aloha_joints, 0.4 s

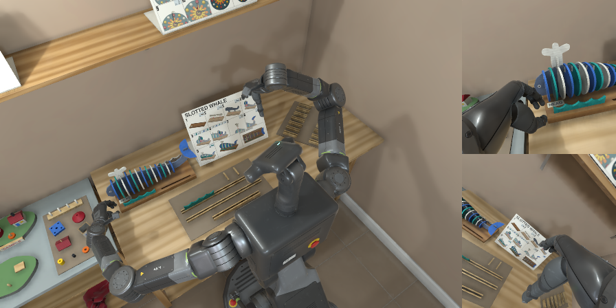R joints 112 38 -57 106 83 -115 63, 408 -156 517, 0 0 -100, 100 0 0, 96, tips 15 -12 123, 21 106 124, 4 106 125, -13 107 122, -28 104 102. L joints 41 65 -52 62 136 -28 -38, 566 487 96, 32 -45 -83, -95 -11 -30, 19, tips 15 -30 125, 24 -64 126, 7 -64 125, -10 -40 66, -21 -39 60. Torso joints 323. Base. Camera -329 355 1360, 54 -30 -79, -53 -85 -4
[0.710, 1.137, -0.902, 1.080, 2.378, -0.490, -0.669, 0.20, 0.015, -0.030, 0.125, 0.024, -0.064, 0.126, 0.007, -0.064, 0.125, -0.010, -0.040, 0.066, -0.021, -0.039, 0.060, 1.946, 0.659, -0.996, 1.859, 1.444, -2.006, 1.106, 1.00, 0.015, -0.012, 0.123, 0.021, 0.106, 0.124, 0.004, 0.106, 0.125, -0.013, 0.107, 0.122, -0.028, 0.104, 0.102, 0.323, 0.000, 0.000, 0.000]

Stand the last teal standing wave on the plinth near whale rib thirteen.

[0.974, 1.321, -1.250, 1.498, 1.859, -0.293, 0.016, 0.20, 0.015, -0.030, 0.125, 0.024, -0.064, 0.126, 0.007, -0.064, 0.125, -0.010, -0.040, 0.065, -0.021, -0.039, 0.059, 1.947, 0.658, -0.997, 1.858, 1.443, -2.006, 1.106, 1.00, 0.015, -0.012, 0.123, 0.021, 0.106, 0.124, 0.004, 0.106, 0.125, -0.013, 0.107, 0.122, -0.028, 0.104, 0.102, 0.323, 0.000, 0.000, 0.000]
